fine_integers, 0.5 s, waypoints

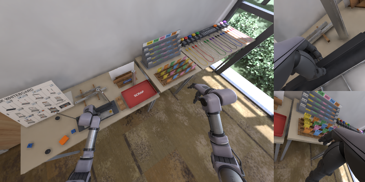R 500 -400 286, 0 0 -100, 100 0 0, 96, tips 15 -12 123, 26 105 124, 5 106 125, -16 106 122, -40 102 103. L 436 380 66, 4 1 -100, -89 -46 -4, 16, tips 15 -31 124, 22 -63 125, 5 -62 125, -12 -43 55, -28 -40 50. Base. Head 0 63. Camera 223 0 885, 45 0 -89, 0 -100 0
49997,-39991,28593,22213,22213,-6,9600,1502,-1206,12306,2592,10543,12443,500,10634,12532,-1610,10619,12174,-3972,10202,10318,43584,38000,6578,-26515,16210,-488,1610,1473,-3141,12440,2183,-6251,12524,500,-6250,12526,-1184,-4348,5517,-2779,-4034,5044,0,0,0,-3,10997

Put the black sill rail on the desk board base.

50008,-39987,28602,22219,22211,-8,9600,1499,-1201,12307,2592,10539,12445,500,10631,12533,-1610,10615,12175,-3972,10200,10320,43641,38075,5447,-26506,16205,-484,144,1885,-5954,11316,2095,-4790,12057,500,-4898,11928,-1165,-4357,5519,-2738,-3960,5095,12,-19,0,-9,10999
